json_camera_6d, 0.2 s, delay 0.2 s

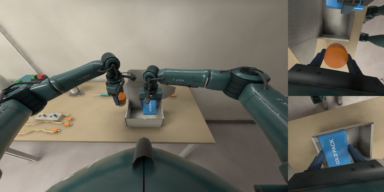R 32 57 553, 0 70 71, -100 0 1, 74. L -134 13 531, 0 71 70, -15 70 -70, 64. Base. Head 0 45. Camera 588, 0 -71 -70
{"right": {"position": [0.032, 0.057, 0.553], "rotation": [-0.007, 0.709, -0.705, -1.000, -0.004, 0.006], "gripper": 0.074}, "left": {"position": [-0.134, 0.013, 0.531], "rotation": [0.989, 0.103, -0.104, -0.146, 0.696, -0.703], "gripper": 0.064}, "base": [0.000, 0.000, 0.000], "head": [-0.001, 0.781]}

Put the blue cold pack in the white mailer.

{"right": {"position": [0.033, 0.053, 0.582], "rotation": [-0.007, 0.710, -0.704, -1.000, -0.005, 0.005], "gripper": 0.065}, "left": {"position": [-0.133, 0.028, 0.540], "rotation": [0.831, 0.392, -0.395, -0.556, 0.584, -0.591], "gripper": 0.055}, "base": [0.000, 0.000, 0.000], "head": [-0.003, 0.781]}
